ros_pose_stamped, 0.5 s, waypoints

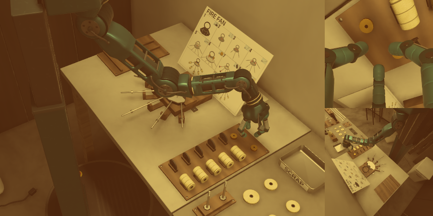R 590 -244 91, -1 1 -100, -75 66 2, 34, tips 0 -26 152, 21 12 152, -22 13 152. Base. Camera -40 -1200 1324, 20 67 -71, 96 -27 1
pose: {position: {x: 0.5897, y: -0.2436, z: 0.0905}, orientation: {x: 0.410, y: -0.912, z: -0.007, w: 0.004}}
gripper: {position: 0.0339}
thumb: {thumb_x: 0.0000, thumb_y: -0.0260, thumb_z: 0.1525}
index: {index_x: 0.0213, index_y: 0.0123, index_z: 0.1519}
middle: {middle_x: -0.0218, middle_y: 0.0126, middle_z: 0.1519}
base: {forward: 0.0000, left: 0.0000, turn_left: 0.000}

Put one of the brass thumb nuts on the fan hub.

pose: {position: {x: 0.6094, y: -0.2717, z: 0.0688}, orientation: {x: 0.411, y: -0.912, z: -0.002, w: 0.001}}
gripper: {position: 0.0369}
thumb: {thumb_x: 0.0000, thumb_y: -0.0268, thumb_z: 0.1530}
index: {index_x: 0.0235, index_y: 0.0132, index_z: 0.1527}
middle: {middle_x: -0.0232, middle_y: 0.0137, middle_z: 0.1526}
base: {forward: 0.0000, left: 0.0000, turn_left: -0.001}
